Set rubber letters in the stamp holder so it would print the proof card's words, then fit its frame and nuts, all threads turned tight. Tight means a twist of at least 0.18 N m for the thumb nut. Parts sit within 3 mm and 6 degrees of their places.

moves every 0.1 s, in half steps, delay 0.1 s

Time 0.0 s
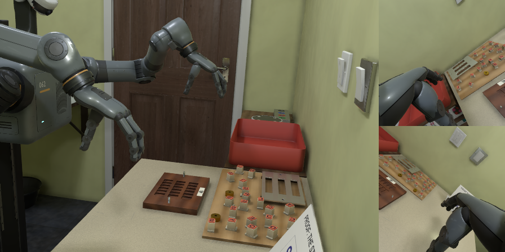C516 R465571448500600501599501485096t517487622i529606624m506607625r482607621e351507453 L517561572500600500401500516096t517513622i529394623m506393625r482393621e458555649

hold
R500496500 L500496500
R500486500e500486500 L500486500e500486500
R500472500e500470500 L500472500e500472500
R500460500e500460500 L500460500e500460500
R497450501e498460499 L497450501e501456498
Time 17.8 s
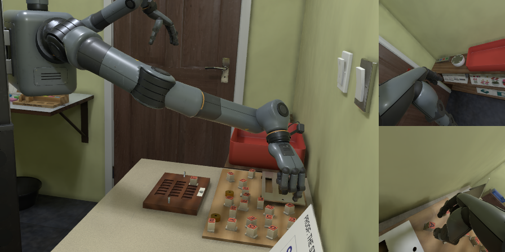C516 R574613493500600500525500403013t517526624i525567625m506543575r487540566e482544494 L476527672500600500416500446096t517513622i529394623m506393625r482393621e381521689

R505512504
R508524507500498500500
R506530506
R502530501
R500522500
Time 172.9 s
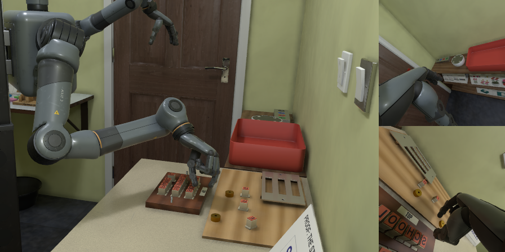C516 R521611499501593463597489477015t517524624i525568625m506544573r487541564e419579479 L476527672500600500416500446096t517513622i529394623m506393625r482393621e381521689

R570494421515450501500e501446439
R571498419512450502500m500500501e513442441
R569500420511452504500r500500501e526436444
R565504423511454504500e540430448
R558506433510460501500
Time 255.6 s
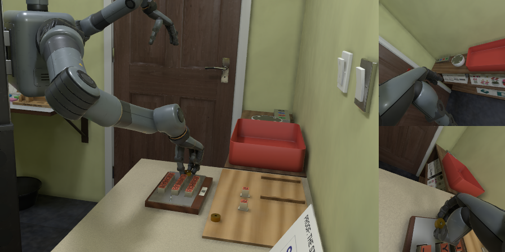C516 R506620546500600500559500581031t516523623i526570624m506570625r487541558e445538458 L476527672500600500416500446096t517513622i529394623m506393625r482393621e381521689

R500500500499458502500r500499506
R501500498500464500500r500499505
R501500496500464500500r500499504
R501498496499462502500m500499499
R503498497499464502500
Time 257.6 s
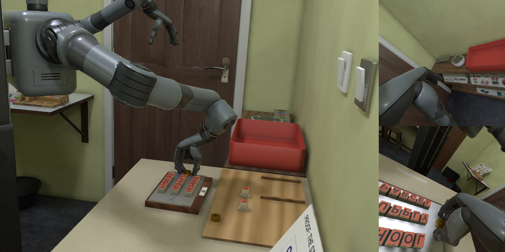C516 R506620546500600500417500555032t517523623i526571624m506571624r487540566e472540477 L476526672500600500416500446096t517513622i529394623m506393625r482393621e381521689

R500500500500502500500t500505500i500496500m500496500
R498500499
R498500499500504500500i500496500m500496500
Rt500504500i500496500m500496500
R500500500500502500500i500496500m500496500
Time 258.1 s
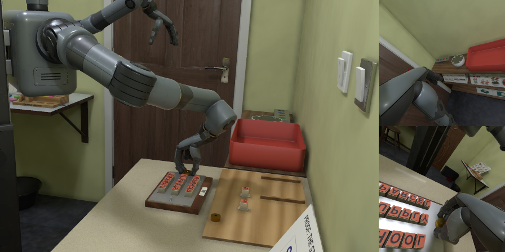C516 R506620546500600500418500557022t517528623i525566625m506567624r487540566e471540477 L476526672500600500416500446096t517513622i529394623m506393625r482393621e381521689

R500500500500510500500t500503500i500495500m500501500
R500500500501548498500t500501500i500499500m500499500
R500500500501584498500t500506498i500498499m500497499r500500499
R498500499501594498500t501510497i500496498m500495498r500500497
R499500502503586499500t501510497i500495498m500495498e470436464
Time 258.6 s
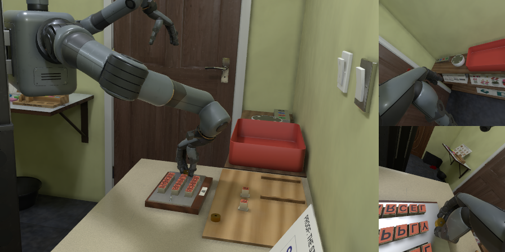C516 R506620546500600499457501590019t516530623i525565624m506566624r487540565e465532468 L476526672500600500416500446096t517513622i529394623m506393625r482393621e381521689

R499500502503572499500t502510497i500494498m500494498r500500497
R502500501501558498500t502511497r500500497
R502500501500546500500
R502500501500540500500t501506498i500496499m500497499r500500497
R500500500501536498500
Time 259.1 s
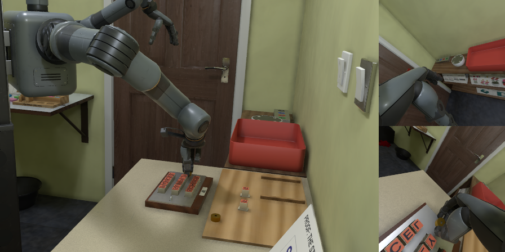C516 R506620546500600499510501600018t517530623i525565624m506565624r487540561e462519465 L476526672500600500416500446096t517513622i529394623m506393625r482393621e381521689

R500500500501536498500r500501497
R499500502502538501500e481508487
R499500504502538501500e464544475
R497500501501538498500t501509498r500501498
R500500500501538498500t502511498m500496499
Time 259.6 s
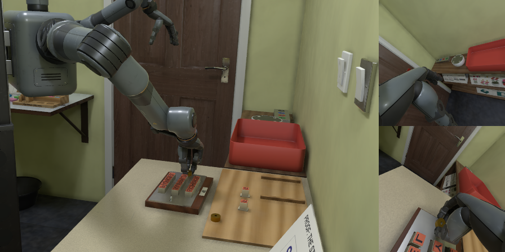C516 R506620546500600500543500591019t516529623i525564624m506565624r487542558e455524461 L476527672500600500416500446096t517513622i529394623m506393625r482393621e381521689

R500500500500540500500t502512497i500495499m500495498r500501499
R499500502500544500500
R500500500501556498500
R500500500501568498500
R500500500500580500500
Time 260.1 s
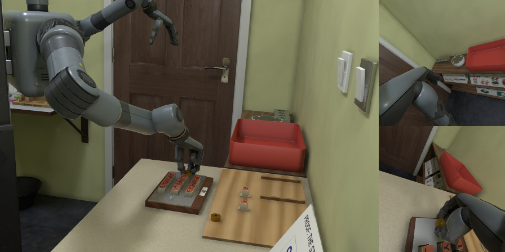C516 R506620546500600500580500561018t516530623i525564624m506565624r486543556e437550459 L476527672500600500416500446096t517513622i529394623m506393625r482393621e381521689

R500500500500582500500t502508498i500496499m500496499
R500500500498554499500t500503500i500498500m500499500
R500500500498516499500t500499500i500501500m500501500
R500500500498468499500t500499500m500501500e519458475
R501498498499430502500t500498500i500502500m500502500
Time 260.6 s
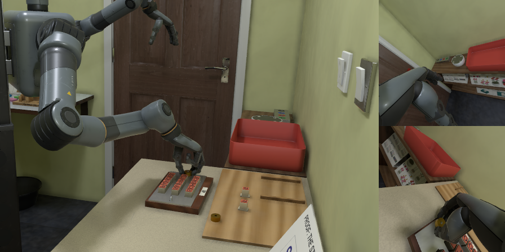C516 R506620546500600500594500535021t517529623i525566625m506567625r486543556e432561464 L476527672500600500416500446096t517513622i529394623m506393625r482393621e381521689

R499498497499418502500t500498500i500502500m500502500
R500498500500422500500t500496500i500504500m500504500
R500500500500436500500t500497500m500503500
R500500500501450503500t500497500r500499504
R500500500501458503500t500498500r500498506
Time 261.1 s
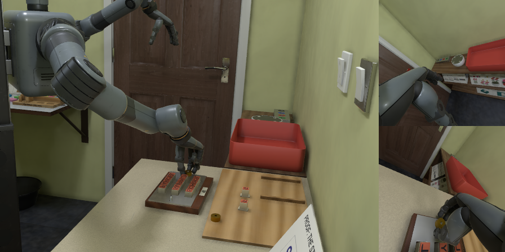C516 R505620546500600500553500585029t516525623i526570625m506571625r487542557e449532458 L476527672500600500416500446096t517513622i529394623m506393625r482393621e381521689

R503498499500464500500t500498500i500501500r500498507
R501498498500464500500r500499505
R501498496500462500500r500500504
R503498497500464500500
R501498498499464502500r500500502
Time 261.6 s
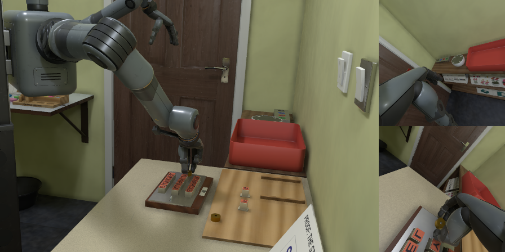C516 R506620546501600500521500598031t516523623i526571625m506571625r487540566e462516465 L476527672500600500416500446096t517513622i529394623m506393625r482393621e381521689

R496500501499464502500
R495500502499462502500
R497498501499456502500
R500498500499448502500
R500500500500432500500
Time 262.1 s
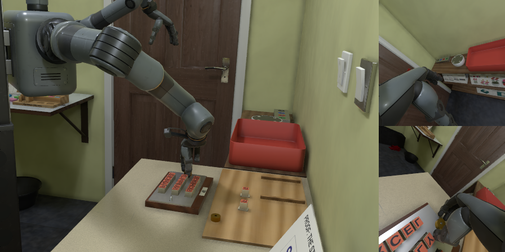C516 R506619546500600500481500598031t516523623i526571625m506571625r487540567e464524467 L476526672500600500416500446096t517513622i529394623m506393625r482393621e381521689

R500500500500418500500
R501500498497406501500
R503500499497402501500e543556553
R502500501497434501500
R500500500498476499500
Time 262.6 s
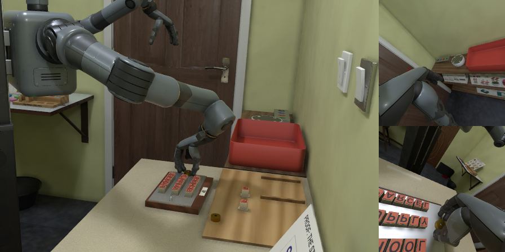C516 R506619546500600500418500557031t516523623i526571625m506571625r487540567e472539476 L476527672500600500416500446096t517513622i529394623m506393625r482393621e381521689

hold
hold
hold
hold
R504502501t500504500i500495500m500495500
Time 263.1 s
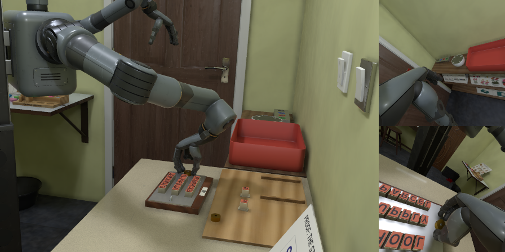C516 R506620546500600500417500555031t516523623i526571625m506571625r487540567e472539477 L476527672500600500416500446096t517513622i529394623m506393625r482393621e381521689

R506504500500502500500
R503502499500504500500i500495500m500495500
R500500500t500503501i500495500m500495500
R500500500500502500500t500503501i500495500m500495500
R500500500500510500500t500504500i500499500m500500499
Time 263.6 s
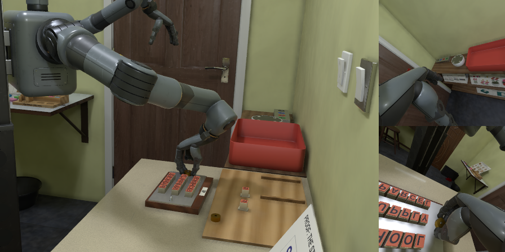C516 R506620546500600500418500557020t516528624i525565625m506564625r487540567e472539477 L476527672500600500416500446096t517513622i529394623m506393625r482393621e381521689

R501500498500550500500t500502499i500498499m500498499
R501502498500590500500t501506498i500496499m500496498r500500499
R498500499501598498500t502510497i499493498m500493498r500500497e462436452
R500500500501592498500t502513497i499492498m500492498
R500502500503574499500r500500497
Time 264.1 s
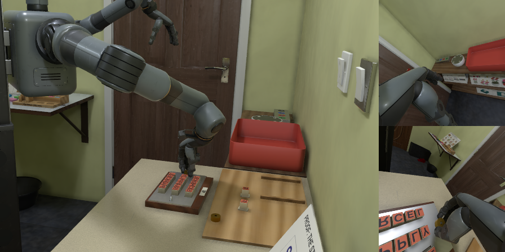C516 R506620546500600499475501597018t516529623i525564625m506564625r487540564e464527467 L476526672500600500416500446096t517513622i529394623m506393625r482393621e381521689

R500500500503558499500r500500497
R500500500500548500500r500500497
R500502500500540500500r500500497
R500502500501538498500
R500502500501538498500r500501497
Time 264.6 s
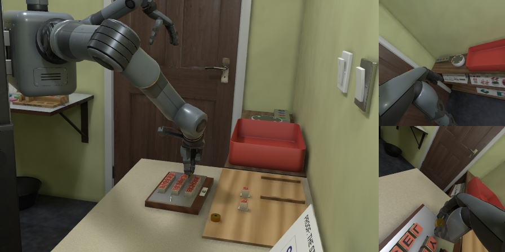C516 R506620546500600499520501598018t517529624i525563625m506563625r487540560e462516466 L476527672500600500416500446096t517513622i529394623m506393625r482393621e381521689

R499502502500540500500e473524480
R497502503500540500500
R497502501503540499500t502513496r500501498
R500502500503542499500
R500502500500548500500
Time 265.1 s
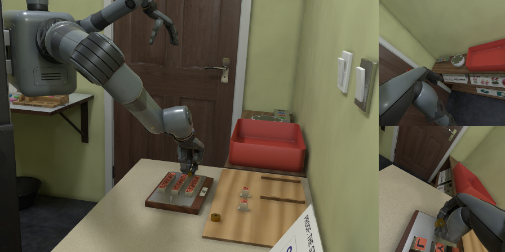C516 R506620546500600500554500584018t515529623i525563624m506563625r487542557e452529459 L476527672500600500416500446096t517513622i529394623m506393625r482393621e381521689

R500502500500556500500
R500502500500572500500
R500502500500580500500t502510498i500496499m500496498
R500500500499556497500t501503499i500499499m500498499
R500500500498516499500t500499500i500501500m500501500
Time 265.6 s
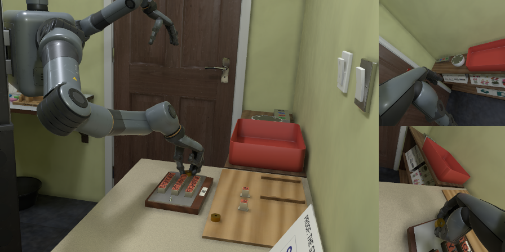C516 R506620546500600500591500541019t516528623i525563625m506563625r486542556e435557462 L476526672500600500416500446096t517513622i529394623m506393625r482393621e381521689

R501500498499468502500t500499500i500501500m500501500
R501500498499430502500t500498500i500502500m500502500
R499500497500424500500t500498500i500502500m500502500
R501500498500436500500t500494500i501506500m500507500r500499502
R501500498499448502500r500499505
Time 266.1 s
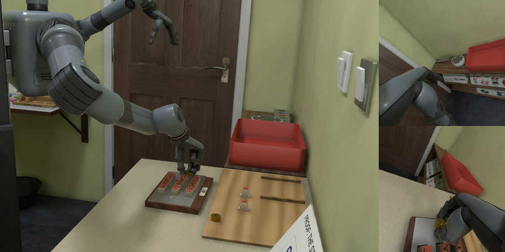C516 R506620546500600500560500580026t516525623i525567625m506567625r487542557e447535458 L476526672500600500416500446096t517513622i529394623m506393625r482393621e381521689

R503500499499458502500t501496500r500498507
R503498499500460500500t501500500r500499506
R501498496500458500500r500500505
R502498494500460500500m500499499r500500503
R503498497499462502500r500500502
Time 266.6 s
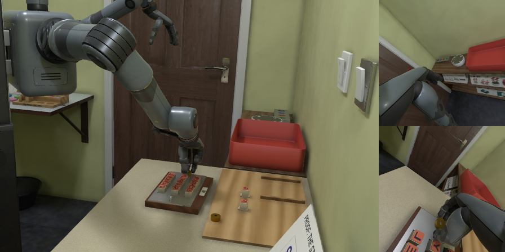C516 R506620546501600500525500597033t517522623i526571625m506572625r487540565e462515466 L476527672500600500416500446096t517513622i529394623m506393625r482393621e381521689

R498500499499462502500
R495500502499460502500
R497500501499454502500
R499498502499446502500
R500498500499430502500
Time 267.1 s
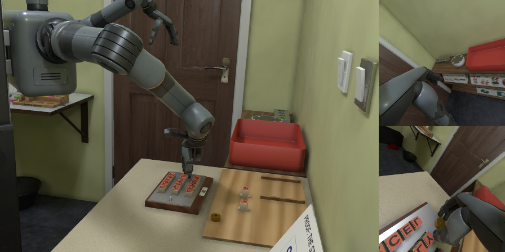C516 R506620546500600499483501599032t517522623i526571625m506571624r487540566e465522467 L476526672500600500416500446096t517513622i529394623m506393625r482393621e381521689

R501500498500414500500
R500500500500400500500
R502500501497398501500
R502500501497434501500
R500500500497478501500
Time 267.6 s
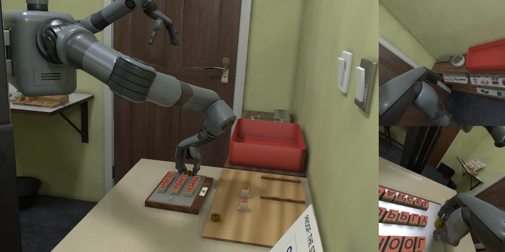C516 R507620546500600500418500557032t517522623i526571625m506571624r487540566e472538477 L477527672500600500416500446096t517513622i529394623m506393625r482393621e381521689

R499500497
hold
hold
hold
R500502500501502498500t500505500i500495500m500496500
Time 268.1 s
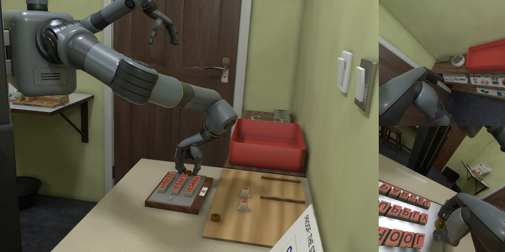C516 R506620546500600500417500555032t517522623i526571625m506571624r487540566e473539477 L476527672500600500416500446096t517513622i529394623m506393625r482393621e381521689

R498502499
R498502499501502498500i500495500m500496500
R500500500500504500500t500504500i500495500m500496500
R500500500i500495500m500496500
R500500500500510500500t500503500i500499500m500496500
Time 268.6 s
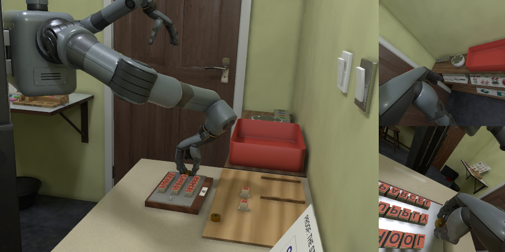C516 R506620546500600500418500557020t517528624i525565625m506565624r487540566e472538477 L476527672500600500416500446096t517513622i529394623m506393625r482393621e381521689

R500500500500548500500t500502500i500498500m500499500e482470472
R500502500501588498500t501507498i500496499m500498499r500500499
R498502499503598499500t502512497i499493498m500496498r500500497
R500502500503590499500t502512497m500495498
R500502500501574498500t502513497i499492498m500493498r500500497
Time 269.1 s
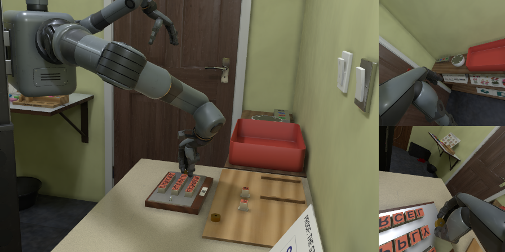C516 R506620546500600500474500597018t516529623i525564625m506565624r487540564e465525468 L476526672500600500416500446096t517513622i529394623m506393625r482393621e381521689

R500502500501558498500r500500497
R500502500503546499500
R503502499501540498500r500500497
R503502499500538500500
R502502501500536500500r500501497
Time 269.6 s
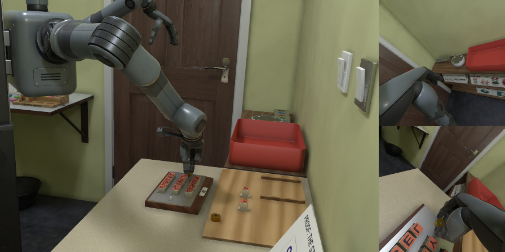C516 R506620546500600500519500598018t517529624i525564625m506564625r487540560e463515466 L476527672500600500416500446096t517513622i529394623m506393625r482393621e381521689

R499502502501536498500e478516484
R497502501503538499500
R497502501502538501500m500495498r500501499
R499502502500538500500e445578470
R499502502500544500500
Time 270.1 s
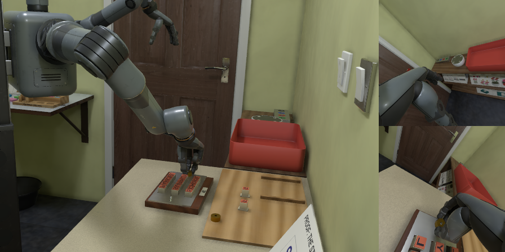C516 R506620546500600500551500586018t515529624i525563625m506564625r487542557e454526460 L476526672500600500416500446096t517513622i529394623m506393625r482393621e381521689

R500502500501550498500
R500502500501564498500
R500502500500574500500t503511497i500494498m500495498r500501499
R500502500500556500500t501505499i500497499m500498499
Rt500499500i500500499m500501500r500499500
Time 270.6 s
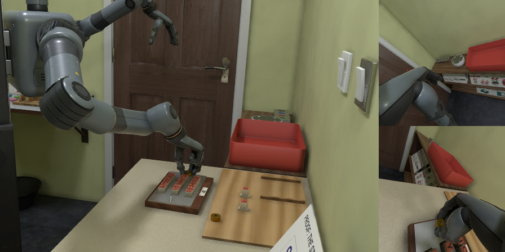C516 R506620546500600500588500547018t516529624i525564625m506564625r486543556e436553461 L476527672500600500416500446096t517513622i529394623m506393625r482393621e381521689

R498502499500478500500t500499500i500501500r500499501
R498500499500440500500t500498500i500502500m500502500e552408478
R501500498497430501500t500497500i500502500m500502500
R501500498499440502500t500495500i500505500m500504500
R501500498500450500500t500494500i501506500m500505500r500499504
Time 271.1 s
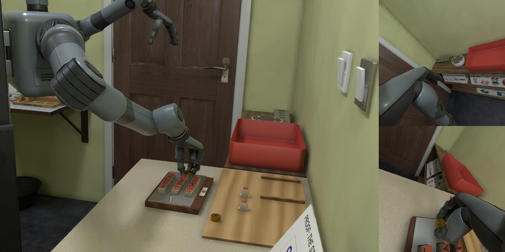C516 R506620546500600500560500580025t516526624i525567625m506568625r487542557e449533458 L476526672500600500416500446096t517513622i529394623m506393625r482393621e381521689

R500500500500458500500t501495500m500503500r500498506
R501500498499464502500r500498506
R503500497499464502500r500500505
R504498495500464500500t501500500
R503498497500466500500r500500502
